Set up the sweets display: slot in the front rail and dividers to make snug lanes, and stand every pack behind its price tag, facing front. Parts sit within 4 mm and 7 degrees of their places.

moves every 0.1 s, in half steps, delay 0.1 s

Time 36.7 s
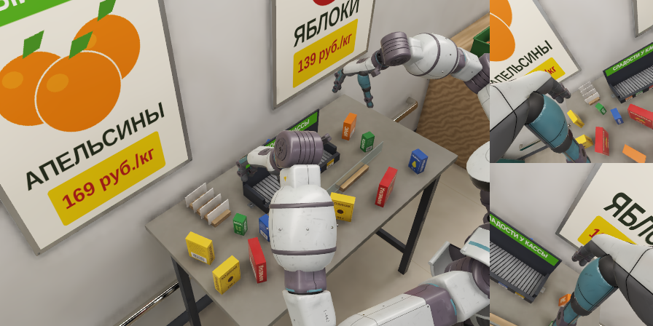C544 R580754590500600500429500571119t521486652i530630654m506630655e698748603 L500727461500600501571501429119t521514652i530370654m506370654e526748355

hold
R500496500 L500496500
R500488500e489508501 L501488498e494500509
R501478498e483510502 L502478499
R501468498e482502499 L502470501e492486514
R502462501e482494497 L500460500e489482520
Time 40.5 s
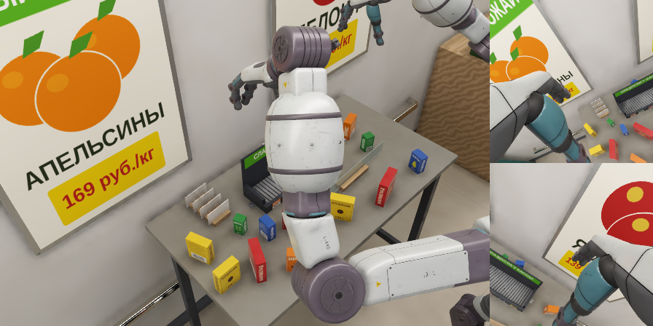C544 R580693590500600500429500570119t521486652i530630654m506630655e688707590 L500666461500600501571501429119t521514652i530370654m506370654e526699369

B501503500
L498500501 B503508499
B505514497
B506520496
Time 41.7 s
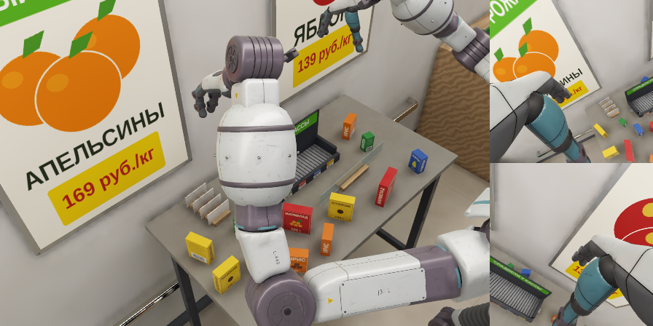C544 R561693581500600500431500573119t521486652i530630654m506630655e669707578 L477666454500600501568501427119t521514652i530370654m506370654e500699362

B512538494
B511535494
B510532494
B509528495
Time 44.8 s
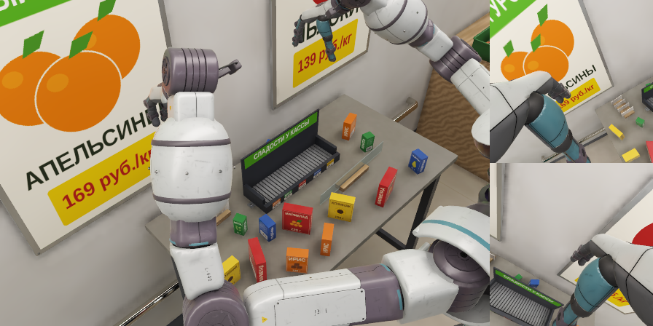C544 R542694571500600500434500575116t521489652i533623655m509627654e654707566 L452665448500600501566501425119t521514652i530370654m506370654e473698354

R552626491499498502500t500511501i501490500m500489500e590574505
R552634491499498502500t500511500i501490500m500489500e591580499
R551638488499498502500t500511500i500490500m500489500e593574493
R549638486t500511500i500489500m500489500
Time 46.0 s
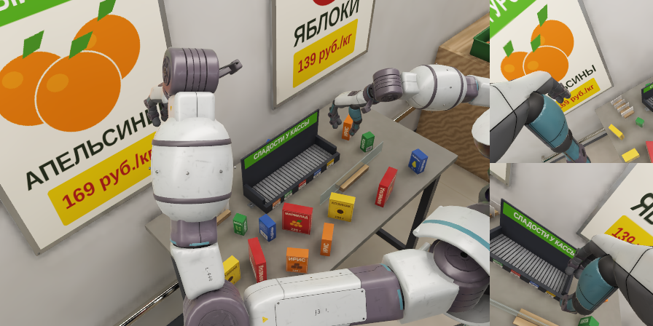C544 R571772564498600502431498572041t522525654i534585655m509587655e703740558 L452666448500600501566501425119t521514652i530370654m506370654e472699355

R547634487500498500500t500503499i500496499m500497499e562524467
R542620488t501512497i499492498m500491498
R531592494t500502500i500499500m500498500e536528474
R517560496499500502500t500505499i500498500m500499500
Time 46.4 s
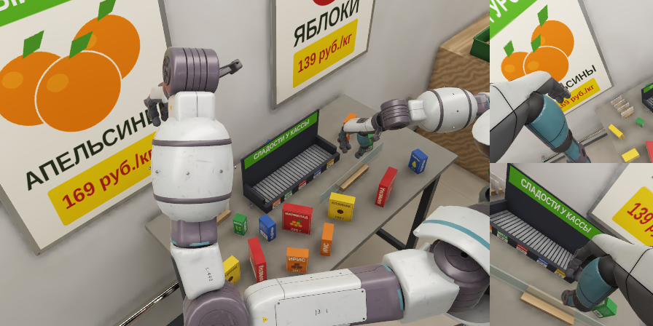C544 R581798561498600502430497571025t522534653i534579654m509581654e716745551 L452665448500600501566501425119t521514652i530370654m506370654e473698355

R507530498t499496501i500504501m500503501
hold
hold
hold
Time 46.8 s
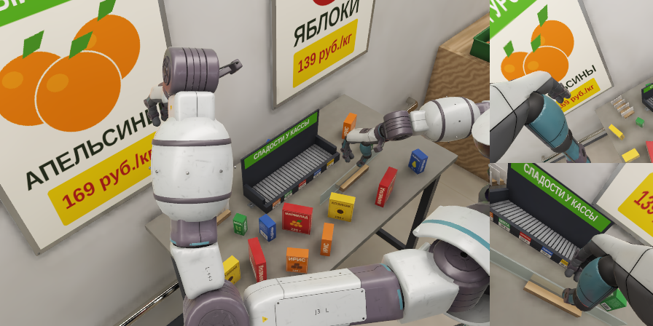C544 R583806561497600502430497571025t522536653i533580655m509581654e719748548 L452665448500600501566501425119t521514652i530370654m506370654e473698355

R500518500t500503500i500496500m500497500
R498536499502500501500t500504500i500495500m500496500
R499550498t500504500i500494500m500495500
R499546498t500504500i500494500m500495500
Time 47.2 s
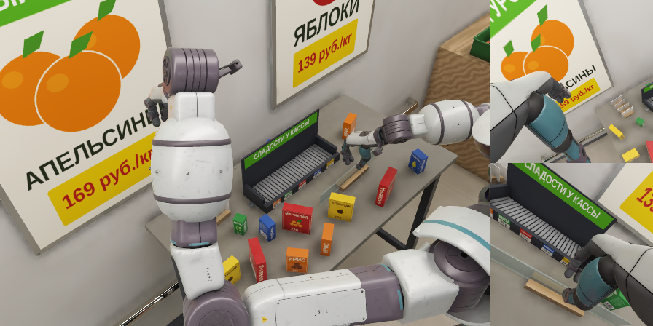C544 R583811561497600502430497571020t522538653i533577655m509578654e719750548 L452666448500600501566501425119t521514652i530370654m506370654e473699355

R501532498i500494500m500495500
R500516500t500503500i500494500m500495500
Rt500503500i500494500m500495500
R500502500t500504500i500494500m500495500
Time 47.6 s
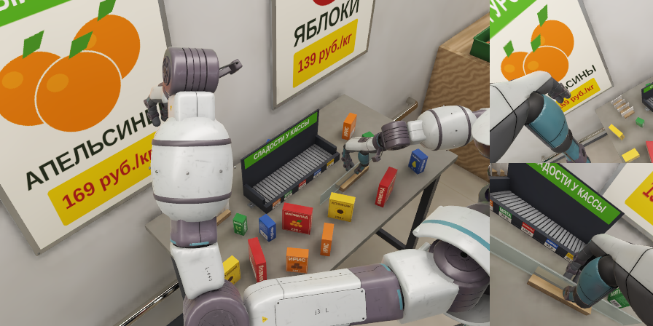C544 R583816560497600503430496571008t522542653i533569655m509571654e718753547 L452665448500600501566501425119t521514652i530370654m506370654e473698355

Ri500495499m500495500
Rt500504500m500495500
Rt499500500m501500500
Rt501510497i499494498m500497498
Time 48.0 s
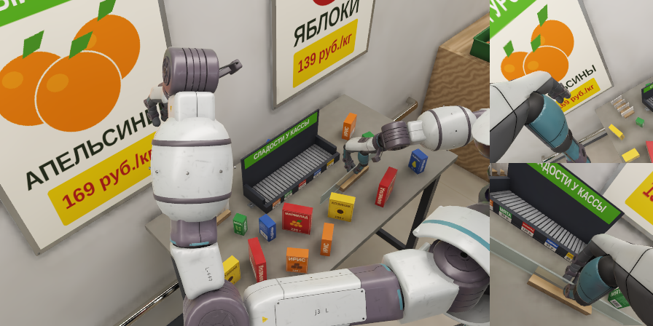C544 R583816560497600503430496571002t522544653i534566655m509566655e718753547 L452666448500600501566501425119t521514652i530370654m506370654e473699355

Rt502520492i497489496m499492495
Rt503526489i496486494m498489493
Rm499489494
Ri497485494m499489494
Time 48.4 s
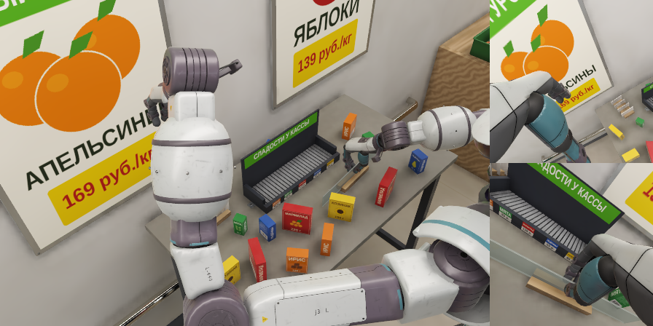C544 R583817560497600503430496571000t521547652i532565654m509566653e718753547 L452665448500600501566501425119t521514652i530370654m506370654e473698355

hold
hold
R500482500i497486494
R500458500501498498500
R496420499
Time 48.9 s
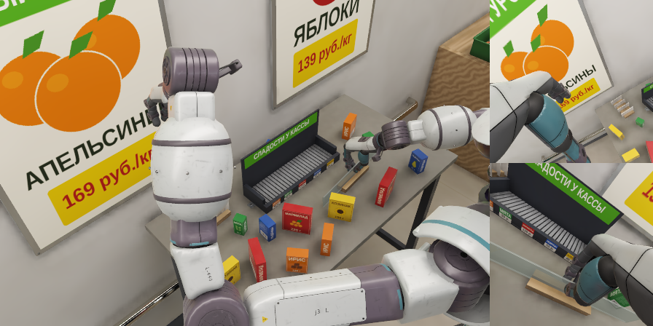C544 R583814561497600503430496571000t521547652i533564655m508566653e718752547 L452666448500600501566501425119t521514652i530370654m506370654e473699355

R482398497e480470522
R436414492500502500500e430502529
R386454485498504499500e377540530
R355490479498504499500e341564525
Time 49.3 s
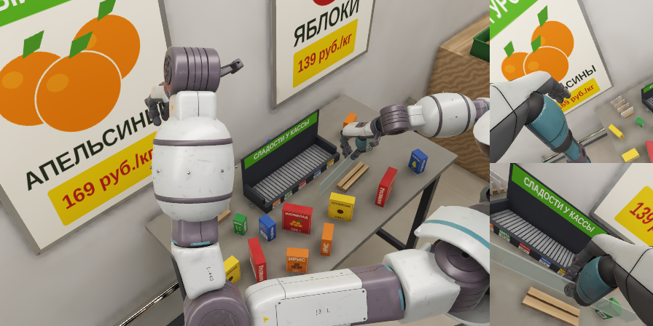C544 R576798559497600503430496571000t521547652i534564655m508566653e714748551 L453665448500600501566501425119t521514652i530370654m506370654e473698355

R347496483500504500500e337556515
R356500481502506499500e343546507
R372498483e357532500
R409506485502504501500e400522495
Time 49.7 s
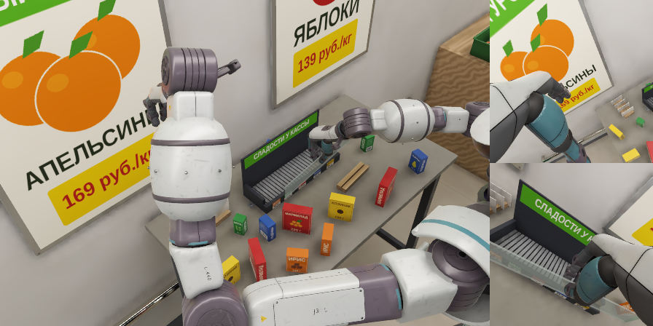C544 R546797556499600502433498574000t521547652i534564655m508566653e682760554 L452666448500600501566501425119t521514652i530370654m506370654e473698355

R446516492
R478514498
hold
hold
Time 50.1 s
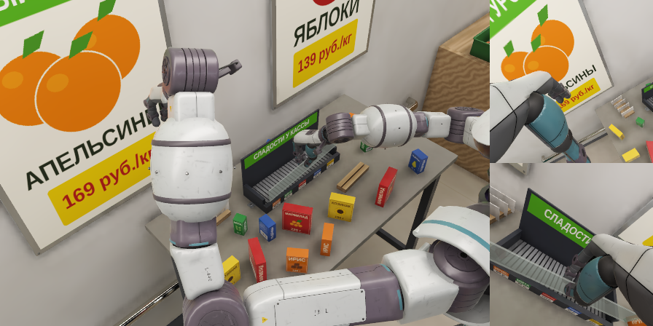C544 R536800554499600502433497575000t521547652i534564655m508566653e668763553 L452666448500600501566501425119t521514652i530370654m506370654e473698355

hold
hold
R499510504506506508500
R498522508511512513500
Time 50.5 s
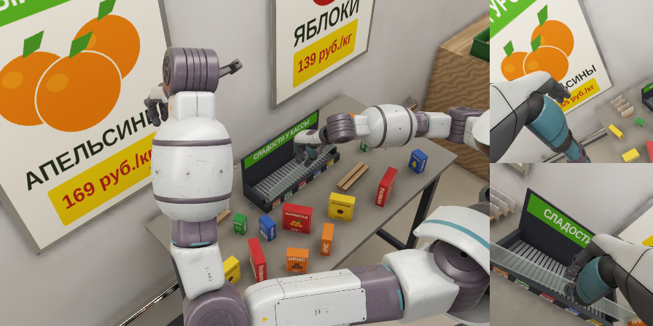C544 R536800555498600503434496575000t521547652i534564655m508566653e668763553 L452665448500600501566501425119t521514652i530370654m506370654e473698355

R500534506511510513500
R499532504510504509500
R499528504
R495522505
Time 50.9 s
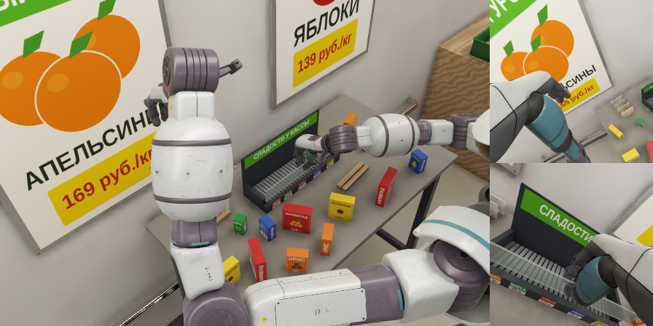C544 R536806556491599510438486578000t521547652i534564655m508566653e671768550 L452665448500600501566501425119t521514652i530370654m506370654e473698355

R495518505
R498518501
R497514497499500502500
R495506495
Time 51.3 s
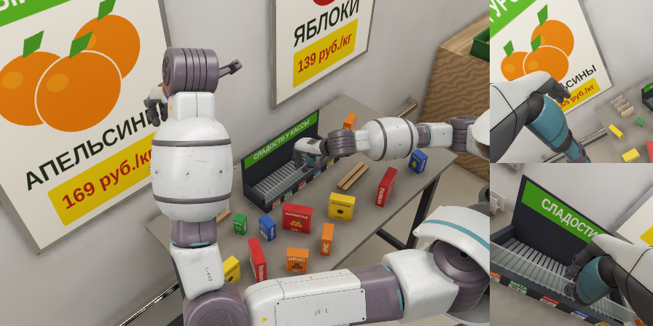C544 R535810557490599511438486578000t521547652i534564655m508566653e671770549 L452666448500600501566501425119t521514652i530370654m506370654e473698355

R495506495496500501500t504524491i496485494m499489495
R498510499494500500500
hold
R500504500498500499500
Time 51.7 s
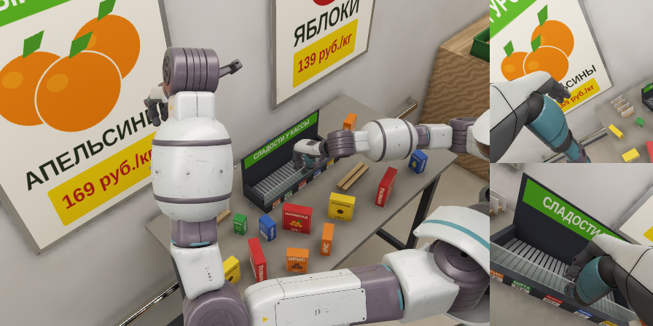C544 R534811556490599508439488578000t521546652i533564655m508566654e670771549 L452665448500600501566501425119t521514652i530370654m506370654e473698355

Re497494505
hold
hold
hold
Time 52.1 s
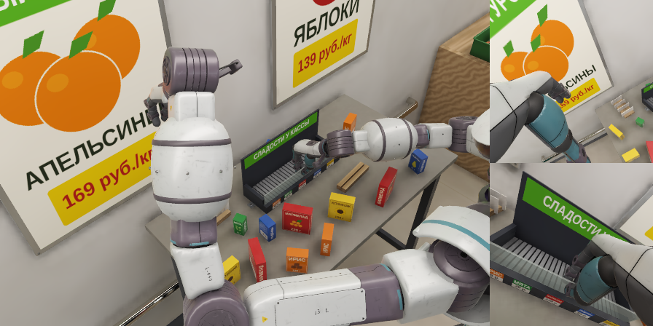C544 R534812556490599508439488578000t521546652i533564655m508566654e670770549 L452665448500600501566501425119t521514652i530370654m506370654e472699355

R500512500497500497500
R499522502495500495500
R499528502495500495500
R499524502
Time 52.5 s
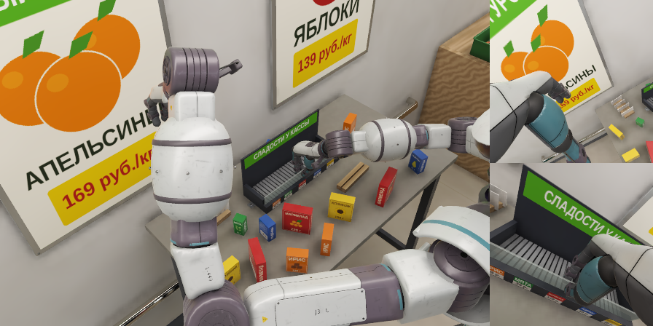C544 R534815557493600505438491578000t521546652i533564655m508566654e669771549 L452666448500600501566501425119t521514652i530370654m506370654e473699355

R500518500
R500512500
hold
hold
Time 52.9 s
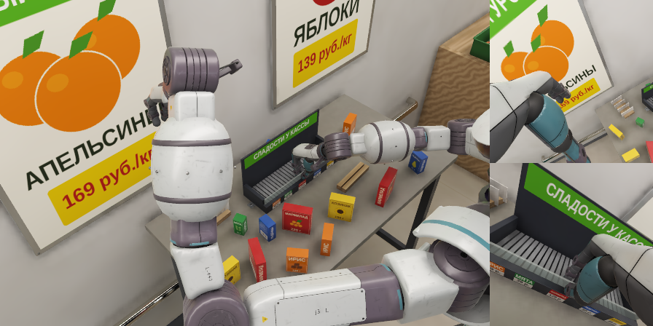C544 R534817557493600505438492578000t521546652i533564655m508566654e669772548 L452665448500600501566501425119t521514652i530370654m506370654e473699355

R500506500
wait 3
Li501500500
Li502500500m502500500
Li503500500m503500500
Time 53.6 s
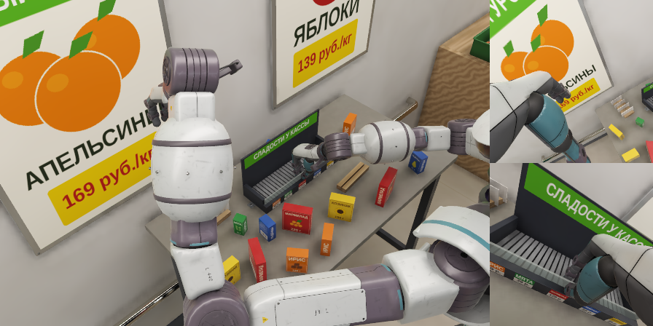C544 R534817557493600505438492578000t521546652i533564655m508566654e669772548 L452666448500600501566501425119t521514652i530370654m506370654e473699355

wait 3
Li501500500
hold
R500506500499500498500t502513496i499492497m500495498 L498500506t500497501i500506501m500503500
R500504500t500501500i500499500m500499500 L498498516t500494501i500510501m500507500e501488504
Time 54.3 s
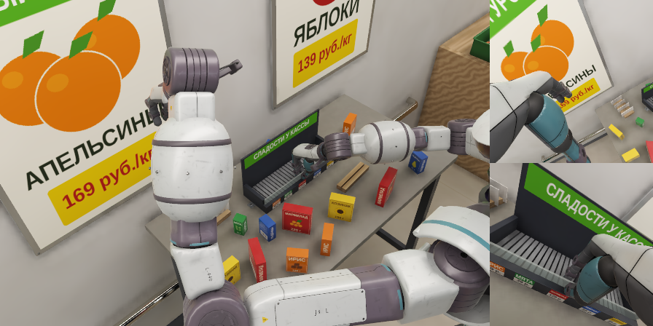C544 R534817557493600505438492578000t521546652i533564655m508566654e669772548 L452665448500600501566501425119t521514652i534371654m509370654e472699355

Rt500499500i500501500m500501500 L495520534501500502500t500491501i500511500m500510500e502492492
L494558554501498504500t500489501i500510500m500511500e501512488
Rt500500499i499501499m500501499 L493598568500498506500t500489500i500510500m500511500e499534498
R500502500t500498500m500501500 L490606572502500507500t500489500i500510500m500511500e498542499
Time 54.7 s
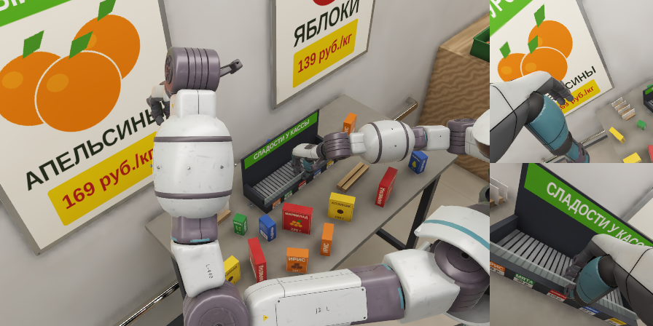C544 R534817557494600504438493578001t521545652i533566655m508568654e669772548 L451670454499600501567502425102t522504653i533384654m509380654e473698354

R501492502t500494500i500505499m500505499 L490608570502500507500t500490500i500511500m500511500e499544502
R504478501501498502500t501490500i500511499m500510500 L491610566503500505500t500490500i500511500m500511500e499544502
R517452506501496502500t501486501i500518499m501511500 L493606566503498505500t500489500i500511500m500511500
R542434513500490500500t500493501i501511500m501507501 L491610566503498505500t500490500i500511500m500511500
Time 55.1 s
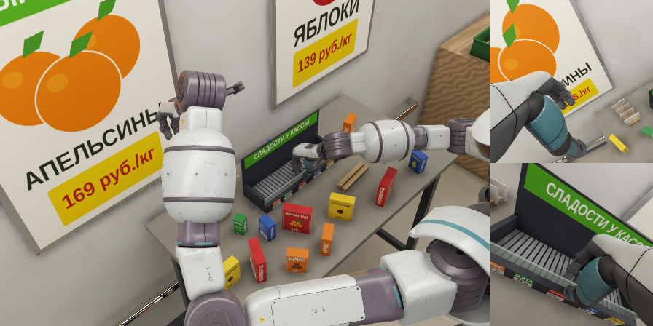C544 R534816557493600505438492578011t521540652i533571654m508573653e670771548 L449691468494600502567505426075t522491653i533397655m509394654e472707355

R566420525499482498500t500499501i501504501e572438531 L493610566503500505500t500491500i500511500m500511500
R587416533497478495500t500503501e595424533 L493608566502500507500t500491500i500511500m500511500
R598418538497474495500t500503500e607418526 L494608569502500507500t500491500i500511500m500511500
R604422537497472495500i500499500e614420515 L493610568502498507500t500490500i500511500m500511500
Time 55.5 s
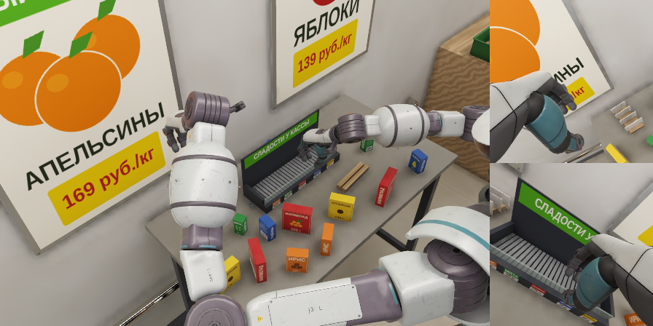C544 R546801561494600504430493571026t521534653i534581655m509580654e682760554 L447713481491600503567508426049t522479653i533411655m509408655e472715359

R605422540497472495500e616416507 L491608566502498507500t500490500i500511500m500511500
R605424540497472495500 L491608566t500489500i500505500m501507500
R605424540497472495500 L491610566503500505500t500489500i500504500m501505500
R605424540497472495500 L491610568502498507500t500497499i500503499m500502499
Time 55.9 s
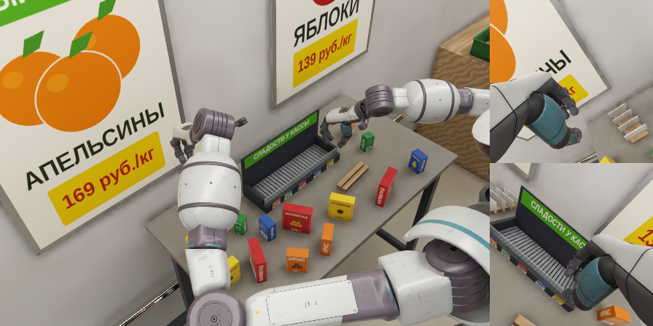C544 R567786568496600503418495557024t521536653i534580655m509580654e705744555 L445735495487599503568511427024t522467654i533424655m509421655e472724366

R602428539495474495500 L491610568502498507500t501488496i499508498m499508497
R596434535495476495500 L491608568502498507500t500498500i501500500m500502500
R577444530497480497500 L491608568502500507500t500495499i500501500m500501500
R555460520499484498500 L491610568502500507500t501489497i499504499m500504499
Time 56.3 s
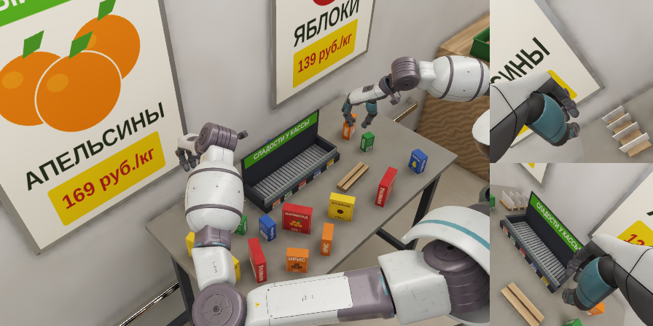C544 R587771576499600501409499541024t521536653i534580655m509580654e724730552 L443756509484599504568514428008t522456651i533429654m509427653e474735375

R530478512 L489606565502498507500t499502501i500498501m500499501
L490602562502498507500t500499500i500499500m500501500
R501498502498500499500 L492592556502498507500t499507503i501495501m500497502e518540544
L491582549e515532539
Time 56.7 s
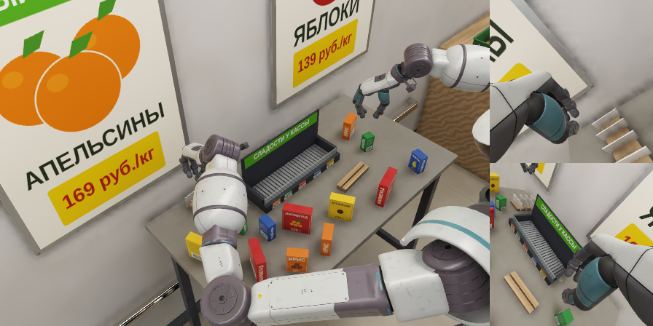C544 R595765578500600501406500534024t521536653i534580655m509580654e730725549 L441780523480598504568517428007t522455652i533428654m509427654e478747388

L493570542503500505500
L495562534503500505500m500499500
L494550530
L495544526
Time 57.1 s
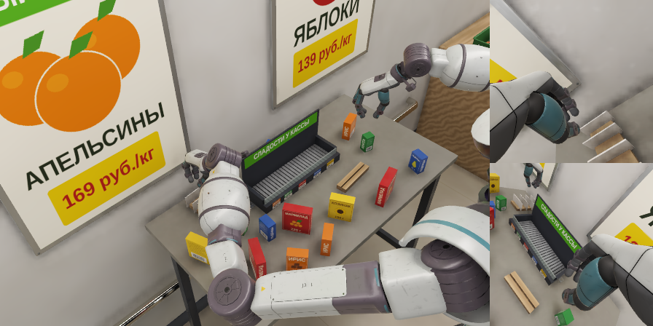C544 R595765578500600500406500534024t521536653i534580655m509580654e730725549 L440793531477597505567520429013t522458654i534425655m509426655e480752393

L497540520501500502500
L498534516
L497524512
L498518508
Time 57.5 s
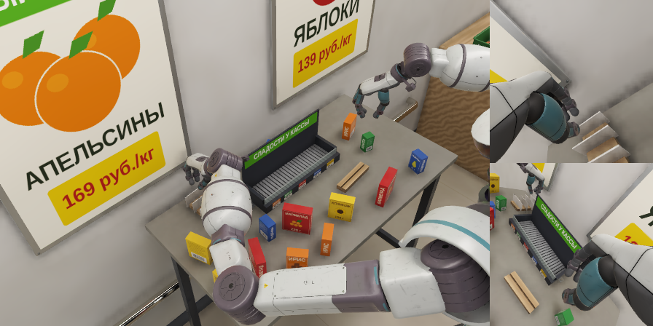C544 R595765578500600500406500534024t521536653i534580655m509580654e730725549 L439801535476597506567521429013t522459654i534425655m509425655e482756397

L501514504
hold
hold
hold
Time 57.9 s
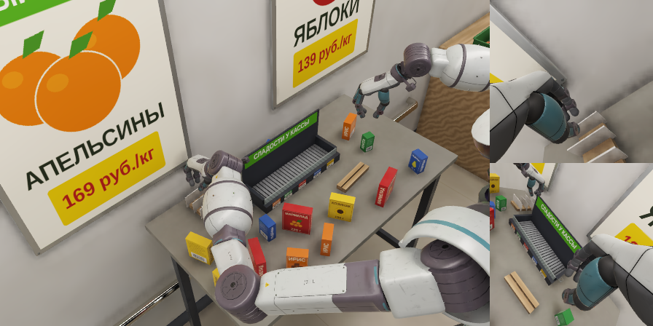C544 R595765578500600500406500534024t521536653i534580655m509580654e730725549 L439804536476597506567521429013t522459654i534425655m509425655e483757398

L490516506499498502500
L480532511e506504516
L479538515
L484528514500500500500
